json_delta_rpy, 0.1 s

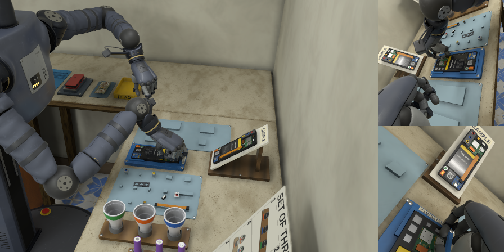R 551 -19 817, 3 -3 -100, 100 -4 3, 4, tips 18 33 106, 19 60 107, 7 45 63, -10 43 56, -22 42 51. L 404 187 922, 0 0 -100, -67 74 0, 23, tips 16 -20 107, 17 -73 108, 6 -43 74, -10 -40 66, -22 -39 59. Base. Camera 714 -1049 1644, -9 83 -55, 99 13 3

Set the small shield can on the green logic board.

{"right": {"position": {"x": 3.1, "y": -0.3, "z": 2.4}, "rotation": {"roll": 0.0, "pitch": -1.4, "yaw": 0.0}, "middle": {"middle_x": 0.0, "middle_y": -0.2, "middle_z": 2.6}, "ring": {"ring_x": 0.1, "ring_y": -1.3, "ring_z": 2.2}, "little": {"little_x": -0.4, "little_y": -1.0, "little_z": 1.0}}}
